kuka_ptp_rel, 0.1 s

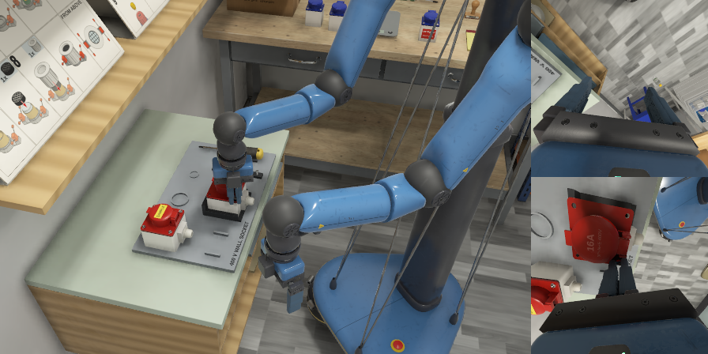R joints -10 17 84 0 -101 -59, 535 -134 95, 0 0 -100, -93 36 0, 8. L joints -5 22 81 0 -104 5, 568 172 123, 0 0 -100, 0 100 0, 94. Torso joints 845. Base. Camera 868 694 1025, -33 -64 -69, -89 46 -1

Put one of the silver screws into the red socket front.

R: GRIP(22.9)
